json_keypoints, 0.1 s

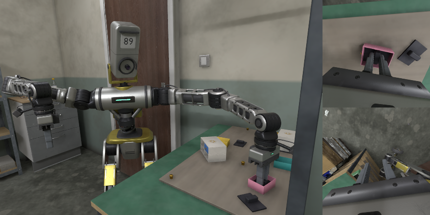R 349 -270 154, 0 0 -100, -89 -45 0, 36. L 520 508 36, 0 0 -100, 48 -88 0, 15. Base. Camera 1082 121 434, -97 7 -21, 8 100 -3
{"right": {"points": [349.3, -270.1, 274.5, 374.5, -257.5, 154.5, 324.0, -282.7, 154.5]}, "left": {"points": [519.5, 508.6, 156.0, 528.1, 492.8, 36.1, 511.1, 523.9, 36.0]}, "base": [0.0, 0.0, 0.000]}

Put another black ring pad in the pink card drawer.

{"left": {"points": [519.3, 509.4, 151.0, 527.3, 495.3, 31.1, 511.9, 523.3, 31.0]}}
